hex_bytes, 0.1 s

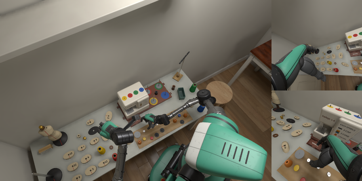R 23 1378 446, -32 91 -25, -63 -1 78, 44, tips 15 6 124, 15 87 125, 6 44 74, -10 41 66, -21 39 60. L -145 890 249, 0 100 0, 79 0 -62, 96, tips 15 12 123, 21 -106 124, 4 -106 125, -13 -107 122, -28 -104 102. Base. Camera 1507, -3 88 48, 100 4 0

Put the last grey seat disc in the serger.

8538068B68008008008A8800800800800800800800800800800800800800800800800800800800800800000800800800800800800800800800800800800800800800800800800
